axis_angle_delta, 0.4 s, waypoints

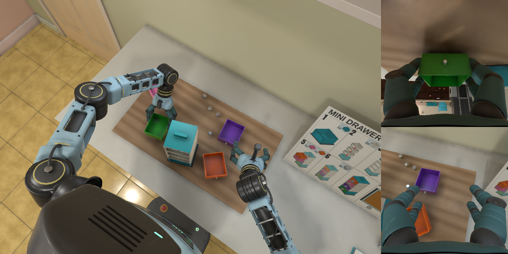R 470 -131 999, 68 18 -71, 26 -97 0, 92, tips 18 -54 131, 19 54 131, -19 54 131, -19 -55 131. L 445 254 888, -52 -8 -85, 15 -99 0, 79, tips 19 48 131, 19 -47 132, -19 -47 132, -19 48 132. Base. Camera 160 -69 1855, 31 19 -93, 50 -86 0

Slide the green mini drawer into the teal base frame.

right position: 0.0 0.0 0.0; gripper: 9.2; thumb: 0.0 0.0 0.0; index: 0.0 0.0 0.0; middle: 0.0 -0.1 0.0; ring: 0.0 0.1 0.0
left position: -0.3 0.1 2.0; rotation: -0.39 -0.43 -0.81 6.5; gripper: 6.4; thumb: 0.0 -1.4 0.0; index: 0.0 2.2 -0.1; middle: 0.0 2.3 -0.1; ring: 0.0 -2.3 -0.1
base: 0.0 0.0 0.0
